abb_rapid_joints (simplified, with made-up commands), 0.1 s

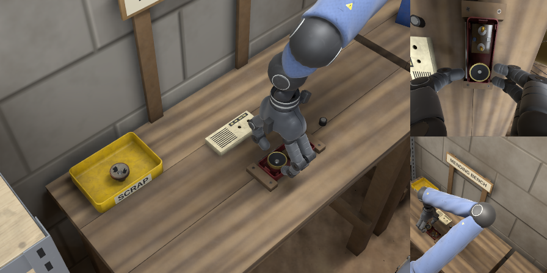R joints 131 14 -110 127 -59 27 21, 519 64 891, 0 0 -100, -100 -3 0, 58, tips 0 -40 165, 15 40 168, -15 40 168. Torso joints 460. Base. Camera 43 625 1820, 52 -39 -76, -63 -78 -3
MoveAbsJ [131.1,14.1,-109.6,126.6,-59.0,26.8,21.0], v10, fine, tool0;
g_MoveTo 57.5;
Set_thumb [0.0,-40.1,164.6];
Set_index [15.2,39.8,168.4];
Set_middle [-15.2,40.0,168.2];
Set_torso [460.2];
Set_base [0.0,0.0,0.0];

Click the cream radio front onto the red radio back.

MoveAbsJ [131.9,14.3,-110.0,123.6,-59.8,29.0,18.0], v150, fine, tool0;
g_MoveTo 62.8;
Set_thumb [0.0,-43.5,170.1];
Set_index [15.2,41.8,171.9];
Set_middle [-15.2,42.1,171.7];
Set_base [0.0,0.1,0.0];
